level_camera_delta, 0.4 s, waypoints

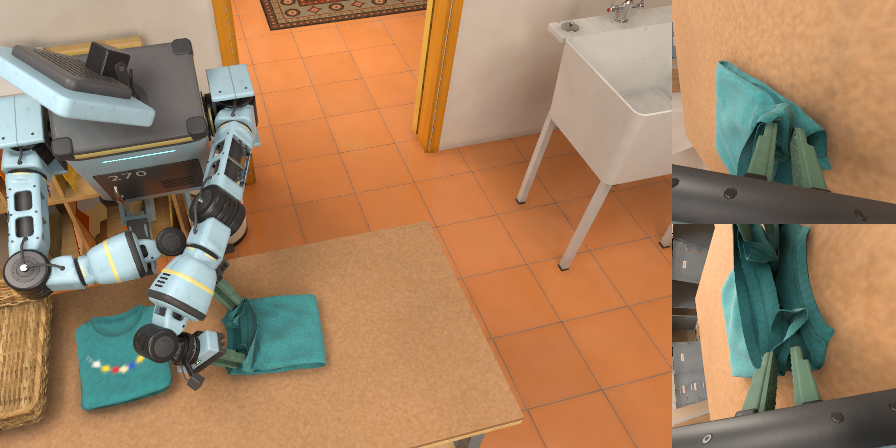R -250 1207 822, 68 62 -40, -71 70 -11, 16. L -226 1206 662, 67 72 20, -71 69 -11, 16. Base. Camera 2048, 0 75 67, 100 0 0

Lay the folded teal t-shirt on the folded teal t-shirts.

R480495495498499517500 L480495495499499517500 B500500500
